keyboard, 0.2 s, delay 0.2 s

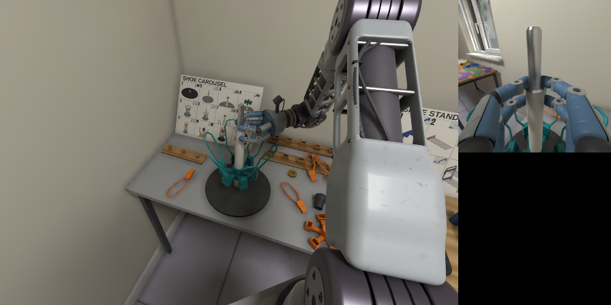R 37 430 550, -96 7 -28, -28 0 96, 10, tips 18 -12 145, 18 14 145, -18 20 145, -18 -20 145. Base. Head -19 44. Camera 698, 0 69 72, 100 0 0

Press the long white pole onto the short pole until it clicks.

> f8 x10 ring 0 0 -1
